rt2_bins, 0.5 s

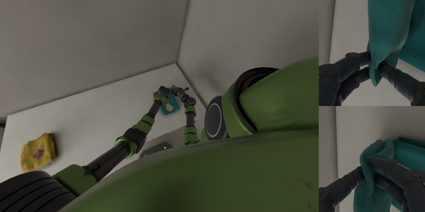R 531 -350 167, 72 0 -69, -68 -19 -71, 2, tips 0 -14 146, 12 4 147, -12 5 147. L 530 -213 166, 70 0 -71, -70 -16 -70, 2, tips 0 14 145, 12 -6 148, -12 -5 147. Base. Camera 90 -26 963, 39 -17 -90, -39 -92 0

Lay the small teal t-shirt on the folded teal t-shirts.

0 108 129 112 128 128 128 255 128 128 128 128 128 128 128 128 128 108 129 112 128 127 128 255 128 128 128 128 128 128 128 128 128 128 128 128
